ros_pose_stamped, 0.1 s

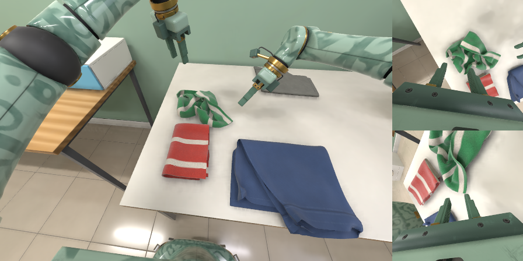R 624 -128 98, -20 51 -84, 81 -39 -43, 33. L 698 112 214, 20 -13 -97, -64 -77 -2, 50. Base. Head 6 51. Camera 226 7 407, 62 6 -78, 10 -100 0
right_pose: {position: {x: 0.6243, y: -0.1279, z: 0.0981}, orientation: {x: -0.834, y: -0.473, z: -0.038, w: 0.281}}
right_gripper: {position: 0.0327}
left_pose: {position: {x: 0.6980, y: 0.1119, z: 0.2141}, orientation: {x: 0.933, y: -0.339, z: 0.116, w: 0.030}}
left_gripper: {position: 0.0495}
base: {forward: 0.0000, left: 0.0000, turn_left: 0.000}
head: {pan: 0.097, tilt: 0.898}

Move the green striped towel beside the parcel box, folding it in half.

right_pose: {position: {x: 0.6263, y: -0.1276, z: 0.0867}, orientation: {x: -0.847, y: -0.422, z: -0.024, w: 0.323}}
left_pose: {position: {x: 0.6897, y: 0.1171, z: 0.2173}, orientation: {x: 0.912, y: -0.395, z: 0.104, w: 0.037}}
left_gripper: {position: 0.0455}
base: {forward: 0.0002, left: -0.0001, turn_left: 0.000}
